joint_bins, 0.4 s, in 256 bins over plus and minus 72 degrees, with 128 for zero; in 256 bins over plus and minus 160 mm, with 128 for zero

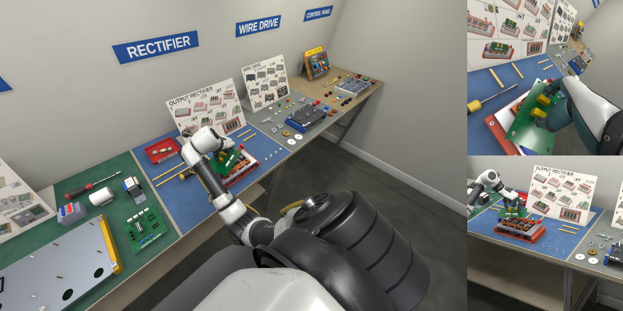R joints 19 1 99 -34 -98 55, 472 -337 141, 1 -3 -100, 41 -91 3, 45, tips 15 16 124, 24 75 125, 6 75 125, -10 42 56, -22 42 51. Torso joints 447. Base. Head -40 48. Camera 52 -54 699, 51 -43 -74, -64 -77 0

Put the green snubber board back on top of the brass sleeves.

137 134 109 127 116 159 80 128 128 128 128 128 128 128 128 128 128 128 128 128 128 128 128 128 128 128 128 128
